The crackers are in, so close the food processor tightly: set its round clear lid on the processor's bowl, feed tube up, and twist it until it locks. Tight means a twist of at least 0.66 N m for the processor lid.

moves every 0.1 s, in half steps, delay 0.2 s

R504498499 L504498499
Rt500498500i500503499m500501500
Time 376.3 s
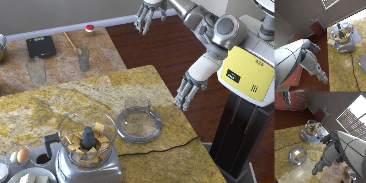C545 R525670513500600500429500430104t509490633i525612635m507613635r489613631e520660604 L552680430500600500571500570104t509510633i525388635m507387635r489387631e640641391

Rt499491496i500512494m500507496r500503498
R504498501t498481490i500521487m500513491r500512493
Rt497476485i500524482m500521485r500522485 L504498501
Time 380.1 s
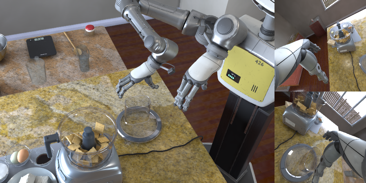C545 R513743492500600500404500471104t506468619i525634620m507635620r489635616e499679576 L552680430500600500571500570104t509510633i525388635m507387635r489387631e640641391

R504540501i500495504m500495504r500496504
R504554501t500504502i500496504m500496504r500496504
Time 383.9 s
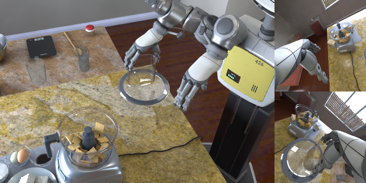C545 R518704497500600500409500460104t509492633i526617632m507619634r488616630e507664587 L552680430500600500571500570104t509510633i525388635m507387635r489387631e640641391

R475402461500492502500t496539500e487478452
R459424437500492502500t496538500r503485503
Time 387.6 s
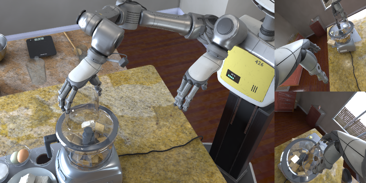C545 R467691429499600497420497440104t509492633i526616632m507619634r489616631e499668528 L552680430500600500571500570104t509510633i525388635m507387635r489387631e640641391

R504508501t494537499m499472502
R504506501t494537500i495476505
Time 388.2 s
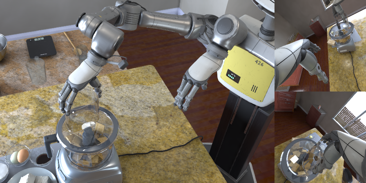C545 R466693429499600497420498440104t509492633i526616632m507619634r489616631e499669528 L552680431500600500571500570104t509510633i525388635m507387635r489387631e640641391

R506496501t494537499
Rt494537499
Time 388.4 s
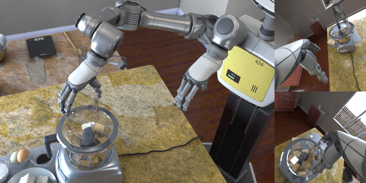C545 R466693429500600498420499440104t509492633i526616632m507619634r489616631e499669528 L552680430500600500571500570104t509510633i525388635m507387635r489387631e640641391

Rt494537499
Rt494537499
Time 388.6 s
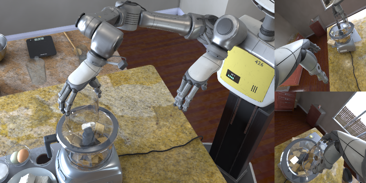C545 R466693429499600498420498440104t509492633i526616632m507619634r489616631e499669528 L552680430500600500571500570104t509510633i525388635m507387635r489387631e640641391

Rt494537499
R508498500t494537499
R508500500t494537499
Rt494537499
Rt494537499
Rt494537499i494475504
Rt494537499
Rt494537499
R508502500498504500500t494537499i495476505r506482503
R509504502498510500500t494537499
R511504502498518502500t494537499
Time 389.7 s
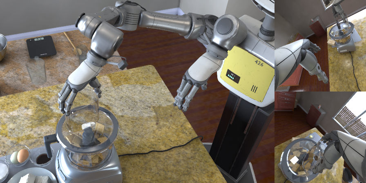C545 R466693429499600498420498440104t509492633i525616631m507619634r489616631e499669528 L552680430500600500571500570104t509510633i525388635m507387635r489387631e640641391

R513504501498526502500t494537499
R513506501498532500500t494537499
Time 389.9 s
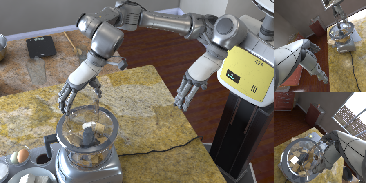C545 R467693429500600498418498443104t509493633i526617631m507619634r489616630e499669528 L552680430500600500571500570104t509510633i525388635m507387635r489387631e640641391

R513506501498534500500t494537499
R513504501498534502500t494537499
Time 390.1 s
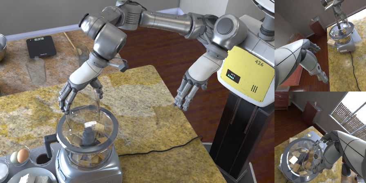C545 R467693429499600498413498450104t509493633i526617631m507619634r489617631e500668527 L552680430500600500571500570104t509510633i525388635m507387635r489387631e640641391

R513506501498532502500t494537499i494475505
R513506501498528502500t494537499
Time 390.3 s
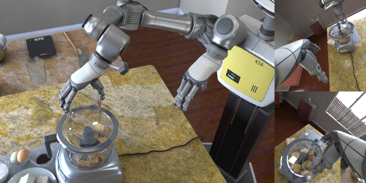C545 R468693429499600497408498461104t509493633i526617631m507619634r489617630e501666525 L552680431500600500571500570104t509510633i525388635m507387635r489387631e640641391

R513506501500526502500t494537499
R511504502500522502500t494537499
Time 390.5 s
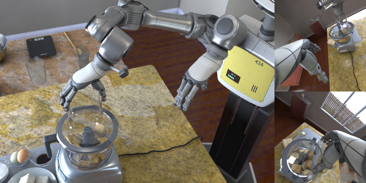C545 R468693429499600497404498471104t509493633i526617632m507619634r489617630e502665523 L552680430500600500571500570104t509510633i525388635m507387635r489387631e640641391

R510504500498518502500t494537499
R510506500498514502500t494537499r505482503
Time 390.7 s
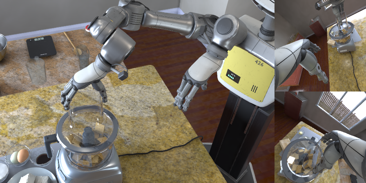C545 R469693429499600497402498479104t509493633i526617632m507619634r490617630e502664521 L552680430500600500571500570104t509510633i525388635m507387635r489387631e640641391

R508506500498512502500t494537499
R508504500500510502500t494537499
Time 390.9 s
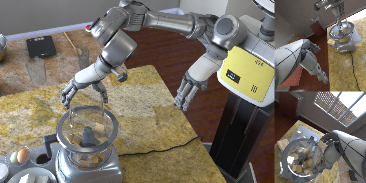C545 R469693429499600497401498485104t509493633i526617632m507619634r490617630e503664520 L552680430500600500571500570104t509510633i525388635m507387635r489387631e640641391

R508504500500510502500t495537499
Rt495537499
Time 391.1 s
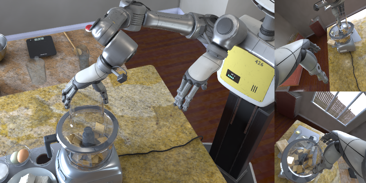C545 R469693429498600497401498488104t509493633i527617632m508619634r490617630e503664519 L552680431500600500571500570104t509510633i525388635m507387635r489387631e640641391

Rt495537499
Rt495537500
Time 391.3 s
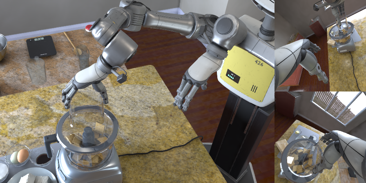C545 R469693429498600498401498489104t509493633i528617632m508619634r491617630e503663519 L552680430500600500571500570104t509510633i525388635m507387635r489387631e640641391

Rt496537500
Rt496527501i495481504m499480502r502488503
R510504500500506502500t498509501i498494502m500493501r501495501
R510502500t500499500i500501500m500501500r500501500
R508498500498504502500
R508496500t500499500i499499500m499500500r501500500
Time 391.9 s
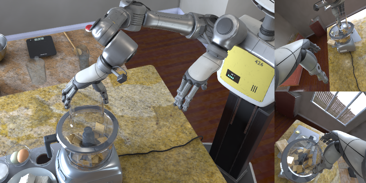C545 R469693429499600498401498488104t509493633i528618631m509621634r490618630e503663519 L552680430500600500571500570104t509510633i525388635m507387635r489387631e640641391

R508488500t500499500i499499500m500500499r501500499
R508478500500502502500i499501499m500502498r501502498
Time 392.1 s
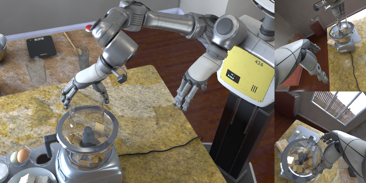C545 R470693429498600497401498488104t509491632i529620630m509622634r490619630e503663519 L552680430500600500571500570104t509510633i525388635m507387635r489387631e640641391

R508460500t499494498i498506495m499503496r500504496
R507442503t499488494i497512490m498505493r500504495
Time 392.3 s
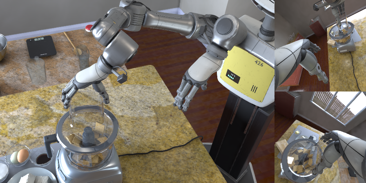C545 R470693429498600497401498489104t509490632i528620630m508623633r490620629e503663519 L552680430500600500571500570104t509510633i525388635m507387635r489387631e640641391

R509428504t498486493i497514489m498507491r499509492
R513424511t498486494i498513490m499508492r499509493
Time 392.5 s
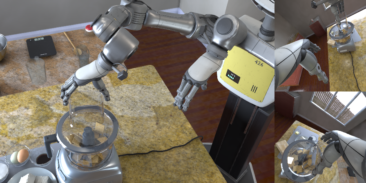C545 R470688429498600497401498489104t508487632i527623628m508625630r490622627e504662518 L552680430500600500571500570104t509510633i525388635m507387635r489387631e640641391

R532442532t499489494i499511491m500509493r499509493
R551466552t499493494m500505496r499506495
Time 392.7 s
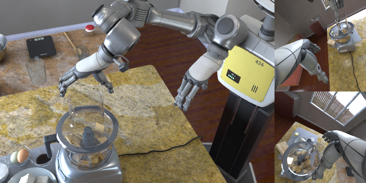C545 R471680430498600497401498489104t507478627i525633620m507629624r490627622e506658517 L553680430500600500571500570104t509510633i525388635m507387635r489387631e640641391

R562484564i500503497m500502499r499503497
R564490565t500499497i500500501e494482557
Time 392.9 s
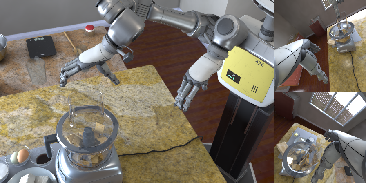C545 R474675433497600497401497490104t506470623i525639615m507634620r489633618e507654519 L553680430500600500571500570104t509510633i525388635m507387635r489387631e640641391

R558496557i500498502m500499501e501474551
R547496545i500497502e505472542
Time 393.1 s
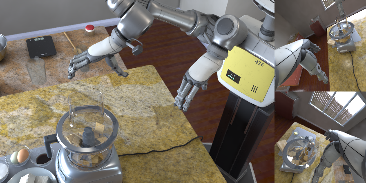C545 R481674440497600497401496490104t506468620i525641613m507635620r489635616e506653525 L552680430500600500571500570104t509510633i525388635m507387635r489387631e640641391

R533498529i500497503e506480527
R520498518i500497503e505486515
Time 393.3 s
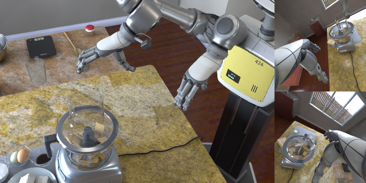C545 R486674446497600497401496490104t506468619i525640614m507635620r488635616e506650532 L552680431500600500571500570104t509510633i525388635m507387635r489387631e640641391

R510498508i500497503
hold
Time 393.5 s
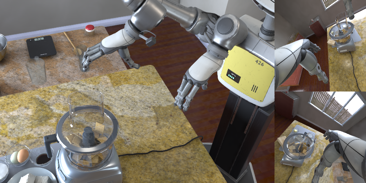C545 R489674448497600497401497490104t506468619i525638616m507634621r488635616e506648536 L553680430500600500571500570104t509510633i525388635m507387635r489387631e640641391

Ri500497502
hold
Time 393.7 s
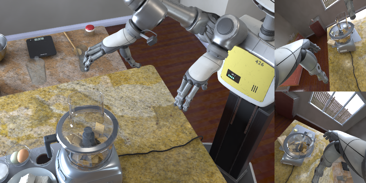C545 R489673449497600497401497490104t506468619i524636618m507634621r488635616e507647537 L552680430500600500571500570104t509510633i525388635m507387635r489387631e640641391

hold
hold
R504498501
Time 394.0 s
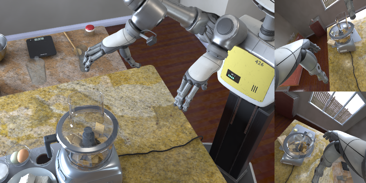C545 R489673449498600497401497490104t506468619i524634619m507634621r488635616e507647537 L552680430500600500571500570104t509510633i525388635m507387635r489387631e640641391

hold
R504500501
hold
R504498501
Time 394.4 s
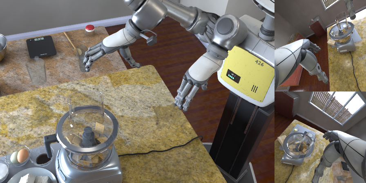C545 R489673449498600497401497490104t506468619i524634619m507634621r488635616e507647537 L552680430500600500571500570104t509510633i525388635m507387635r489387631e640641391

hold
hold
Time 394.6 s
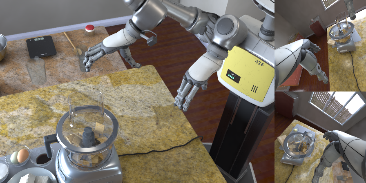C545 R489674449498600497401497490104t506468619i524634619m507634621r488635616e507647537 L552680430500600500571500570104t509510633i525388635m507387635r489387631e640641391

hold
hold
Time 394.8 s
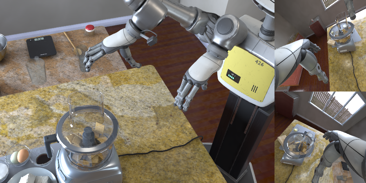C545 R489674449498600497401497490104t506468619i524634619m507634621r488635616e507647537 L552680430500600500571500570104t509510633i525388635m507387635r489387631e640641391

hold
hold
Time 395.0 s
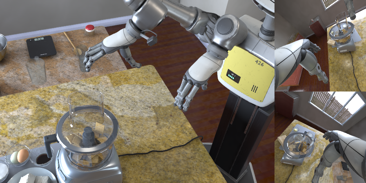C545 R490674449498600497401497490104t506468619i524634619m507634621r488635616e507647537 L552680430500600500571500570104t509510633i525388635m507387635r489387631e640641391

hold
hold
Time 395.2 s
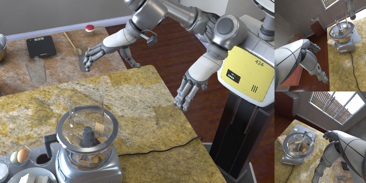C545 R489674449498600497401497490104t506468619i524634619m507634621r488635616e507647537 L552680430500600500571500570104t509510633i525388635m507387635r489387631e640641391

done
